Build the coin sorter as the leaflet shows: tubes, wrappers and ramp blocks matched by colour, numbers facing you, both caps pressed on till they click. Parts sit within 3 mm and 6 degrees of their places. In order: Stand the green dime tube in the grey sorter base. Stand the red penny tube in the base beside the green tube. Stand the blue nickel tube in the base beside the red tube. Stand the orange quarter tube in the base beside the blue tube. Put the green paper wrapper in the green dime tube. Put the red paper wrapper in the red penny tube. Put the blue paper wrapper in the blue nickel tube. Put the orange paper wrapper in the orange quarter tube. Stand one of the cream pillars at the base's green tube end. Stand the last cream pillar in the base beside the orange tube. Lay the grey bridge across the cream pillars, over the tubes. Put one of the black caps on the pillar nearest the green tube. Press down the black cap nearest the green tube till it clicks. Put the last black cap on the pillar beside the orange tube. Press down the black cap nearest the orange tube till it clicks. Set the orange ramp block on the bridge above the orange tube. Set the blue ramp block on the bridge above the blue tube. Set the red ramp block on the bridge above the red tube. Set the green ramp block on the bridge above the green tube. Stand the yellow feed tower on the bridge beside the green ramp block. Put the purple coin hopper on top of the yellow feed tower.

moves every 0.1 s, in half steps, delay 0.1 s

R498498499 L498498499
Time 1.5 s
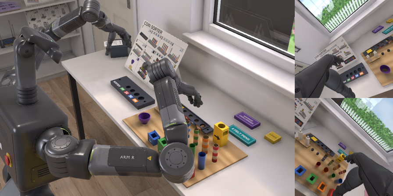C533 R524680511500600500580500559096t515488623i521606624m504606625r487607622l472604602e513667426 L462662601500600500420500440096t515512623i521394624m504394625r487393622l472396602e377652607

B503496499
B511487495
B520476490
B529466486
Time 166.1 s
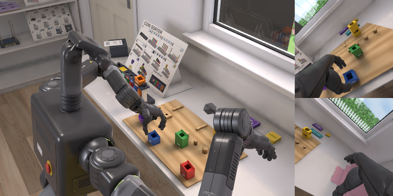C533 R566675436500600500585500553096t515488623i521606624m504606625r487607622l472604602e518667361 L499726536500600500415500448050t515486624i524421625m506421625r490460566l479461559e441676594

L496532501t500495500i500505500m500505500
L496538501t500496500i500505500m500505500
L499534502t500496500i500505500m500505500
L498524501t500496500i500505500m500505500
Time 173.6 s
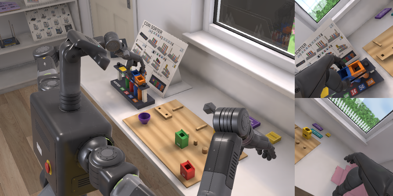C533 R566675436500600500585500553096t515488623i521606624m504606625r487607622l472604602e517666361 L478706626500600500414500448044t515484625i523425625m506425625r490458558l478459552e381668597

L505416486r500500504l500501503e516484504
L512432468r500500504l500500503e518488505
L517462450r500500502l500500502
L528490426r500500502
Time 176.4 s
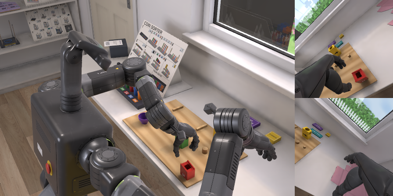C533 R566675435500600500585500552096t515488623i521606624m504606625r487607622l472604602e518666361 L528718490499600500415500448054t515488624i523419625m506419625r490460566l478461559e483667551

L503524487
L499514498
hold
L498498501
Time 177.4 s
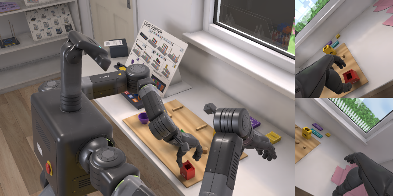C533 R566675436500600500585500553096t515488623i521606624m504606625r487607622l472604602e518666361 L530722486500600500415500448054t515488624i523419625m506419625r490460566l478461559e484670549

hold
hold
L498508501t500495500i500505500m500505500
L498520501
L498532501t500495500i500505500m500505500
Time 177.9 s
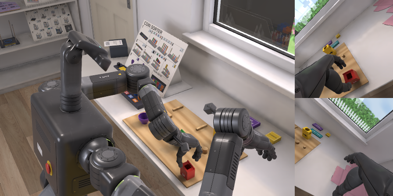C533 R566675436500600500585500553096t515488623i521606624m504606625r487607622l472604602e518666361 L530724487500600500415500448047t515484625i523422625m506422625r490460566l478461559e483671549

L496538501t500496500i500505500m500505500
L496532501t500496500i500505500m500505500e499536496
L498524499t500496500i500505500m500505500e499536496
L498512501t500496500i500504500m500505500e499524496
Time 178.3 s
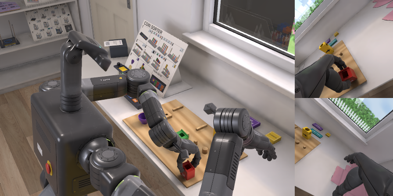C533 R566675436500600500585500553096t515488623i521606624m504606625r487607622l472604602e518666361 L530731486500600500415500448036t515480625i523428625m506428625r490460566l478461559e483677549

L498504501t500495500i500504500m500505500
Lt499500500i500505500m500501500
Lt500494499i500502500m500503499
Lt501482496i499507498m500508497r500500498l501499498
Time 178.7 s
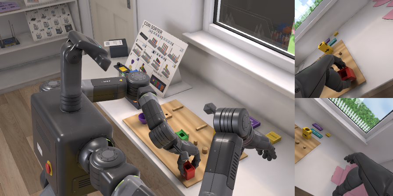C533 R566675436500600500585500553096t515488623i521606624m504606625r487607622l472604602e518666361 L530732486500600500415500448033t515479625i524431626m506431625r490460566l478461559e483678549

L496496501t503470491i499512496m499513495r500500497
L495478505t503468489i498514496m499515494l501500497
L493458512t503468489i498515496m499516494r500500497l500500498
L483440538r500500497l500500498e489456534
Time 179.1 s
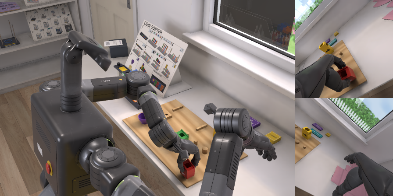C533 R566675436500600500585500553096t515488623i521606624m504606625r487607622l472604602e518666361 L529728487500600500415500448030t515476624i523431625m506431625r490460563l479461557e483676550

L472434564r500500497l500500498e475446559
L464436587i499516495r500500497l501499498e460454579
L460450596e447470587
L460460602r500499497l500499498e437478588
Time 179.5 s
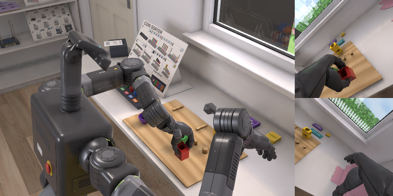C533 R566676436500600500585500553096t515488623i521606624m504606625r487607622l472604602e518666361 L523716504500600500415500448030t515476624i524431625m506431625r490460560l479460554e475668566

L458464605e426482587
L456468603e419486582
L454468606r499499498l500499498e410486579
L456468605e404490572
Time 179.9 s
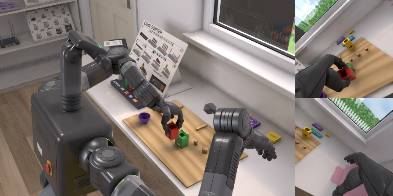C533 R566675436500600500585500553096t515488623i521606624m504606625r487607622l472604602e518666361 L513709528500600500415500448030t515476624i524431625m506431625r490459557l478459552e457664584

L456470605e397490563
L457470607r500498499e391488555
L456470605
L456468605
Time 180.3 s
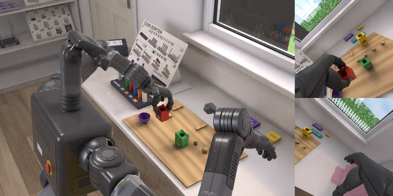C533 R566675436500600500585500553096t515488623i521606624m504606625r487607622l472604602e518666361 L505703550500600500415500448030t515476624i524431625m506431625r490457556l478458551e434663596

L456468605
L457468607
L456470605
L458470605
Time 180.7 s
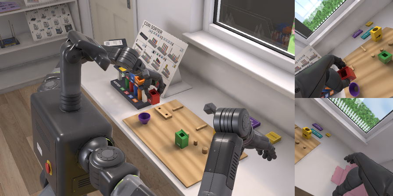C533 R566675436500600500585500553096t515488623i521606624m504606625r487607622l472604602e517666361 L497697570500600500415500448030t515476624i524431625m506431625r490457556l478458551e411663601

L458470605
L456470605
L454468606
L456470605
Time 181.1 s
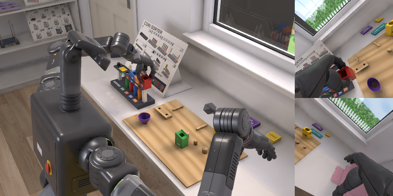C533 R566675436500600500585500553096t515488623i521606624m504606625r487607622l472604602e517666361 L489691592500600500415500448030t515476624i524431625m506431625r490457556l478458551e394665600

L458470605
L458470605
L458472605
L457480607
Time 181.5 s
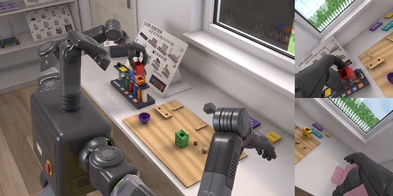C533 R566675436500600500585500553096t515488623i521606624m504606625r487607622l472604602e517666361 L480685614500600500415500448030t515476624i524431625m506431625r490457556l478458551e386665599

L456494605
L461522594
L468548579
L480564549
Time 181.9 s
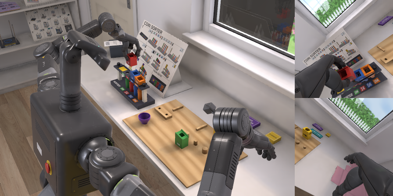C533 R566675436500600500585500553096t515488623i521606624m504606625r487607622l472604602e517666361 L473689634500600499415499448030t515476624i524431625m506431625r490457556l478458551e382667598

L489566522
L497554503
L498532499
L499514498
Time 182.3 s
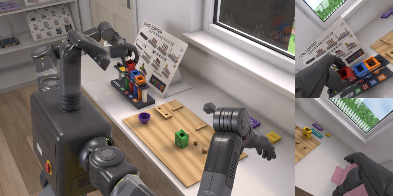C533 R566675436500600500585500553096t515488623i521606624m504606625r487607622l472604602e518666361 L471701637500600500415500448030t515476624i524431625m506431625r490457556l478458551e379669597

L499504498
hold
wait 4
L501498498
hold
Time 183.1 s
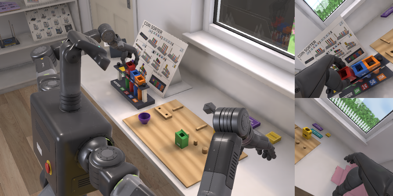C533 R566675436500600500585500553096t515488623i521606624m504606625r487607622l472604602e518666361 L471702637500600500415500448030t515476624i524431625m506431625r490457556l478458551e379669597

hold
hold
L501500496
L504504493499502498500
L504506493
